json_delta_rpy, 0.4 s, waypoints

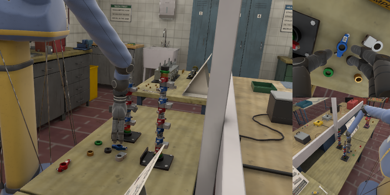R 555 -449 66, 0 0 -100, 0 -100 0, 42, tips 0 -33 177, 15 32 178, -15 32 178. Base. Camera 650 -1614 602, 2 96 -28, 100 -1 6

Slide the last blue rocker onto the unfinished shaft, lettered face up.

{"arm": {"position": {"x": -1.7, "y": -0.3, "z": -41.6}, "rotation": {"roll": 0.0, "pitch": 0.1, "yaw": -0.5}, "grip": 0.24, "thumb": {"thumb_x": 0.0, "thumb_y": 1.7, "thumb_z": 0.6}, "index": {"index_x": 0.0, "index_y": -2.9, "index_z": -0.6}, "middle": {"middle_x": 0.0, "middle_y": -3.0, "middle_z": -0.5}}}
